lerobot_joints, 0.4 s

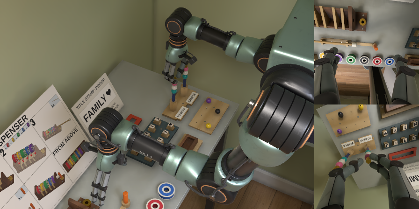R joints 17 10 79 10 -96 -76, 510 -312 972, 0 0 -100, 27 96 0, 13, tips 0 -16 145, 12 14 146, -12 14 146. L joints 13 -10 85 -9 -98 91, 487 175 971, 0 0 -100, 0 -100 0, 126, tips 0 75 145, 12 -74 147, -12 -74 147. Torso joints 945. Base. Camera 15 868 2127, 30 -63 -71, -89 -45 2
{"right_j1.pos": 17.1, "right_j2.pos": 10.5, "right_j3.pos": 79.1, "right_j4.pos": 10.3, "right_j5.pos": -96.4, "right_j6.pos": -76.4, "right_grip.pos": 10, "right_thumb_x.pos": 0.0, "right_thumb_y.pos": -16.0, "right_thumb_z.pos": 145.1, "right_index_x.pos": 11.5, "right_index_y.pos": 14.4, "right_index_z.pos": 146.2, "right_middle_x.pos": -11.5, "right_middle_y.pos": 14.3, "right_middle_z.pos": 146.2, "left_j1.pos": 12.6, "left_j2.pos": -9.6, "left_j3.pos": 85.2, "left_j4.pos": -9.4, "left_j5.pos": -97.8, "left_j6.pos": 90.8, "left_grip.pos": 100, "left_thumb_x.pos": 0.0, "left_thumb_y.pos": 75.1, "left_thumb_z.pos": 145.4, "left_index_x.pos": 11.5, "left_index_y.pos": -74.1, "left_index_z.pos": 146.5, "left_middle_x.pos": -11.5, "left_middle_y.pos": -74.1, "left_middle_z.pos": 146.5, "t1.pos": 945.0, "forward.pos": 0.0, "left.pos": 0.0, "turn_left.pos": 0.0}

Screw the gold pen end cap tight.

{"right_j1.pos": 17.5, "right_j2.pos": 10.2, "right_j3.pos": 78.5, "right_j4.pos": 9.8, "right_j5.pos": -96.0, "right_j6.pos": -129.2, "right_grip.pos": 11, "right_thumb_x.pos": 0.0, "right_thumb_y.pos": -16.1, "right_thumb_z.pos": 145.1, "right_index_x.pos": 11.5, "right_index_y.pos": 15.0, "right_index_z.pos": 146.2, "right_middle_x.pos": -11.5, "right_middle_y.pos": 15.0, "right_middle_z.pos": 146.2, "left_j1.pos": 12.6, "left_j2.pos": -9.6, "left_j3.pos": 85.2, "left_j4.pos": -9.4, "left_j5.pos": -97.8, "left_j6.pos": 90.8, "left_grip.pos": 100, "left_thumb_x.pos": 0.0, "left_thumb_y.pos": 75.2, "left_thumb_z.pos": 145.4, "left_index_x.pos": 11.5, "left_index_y.pos": -74.1, "left_index_z.pos": 146.5, "left_middle_x.pos": -11.5, "left_middle_y.pos": -74.1, "left_middle_z.pos": 146.5, "t1.pos": 945.0, "forward.pos": 0.0, "left.pos": 0.1, "turn_left.pos": 0.0}
